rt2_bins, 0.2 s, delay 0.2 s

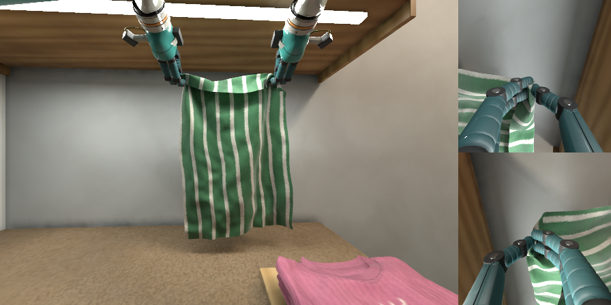R 653 -144 1341, 97 -1 -25, -25 0 -97, 0, tips 0 -9 145, 12 3 146, -12 5 146. L 650 148 1344, 97 0 -25, 25 0 97, 0, tips 0 -1 144, 12 -10 148, -12 -16 145. Base. Head 0 0. Camera 199 0 1117, 100 0 0, 0 -100 0

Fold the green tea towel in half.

0 128 128 128 128 128 128 255 128 128 128 128 128 128 128 128 128 128 128 128 128 128 128 255 128 128 128 128 128 128 128 128 128 126 151 129 128 128
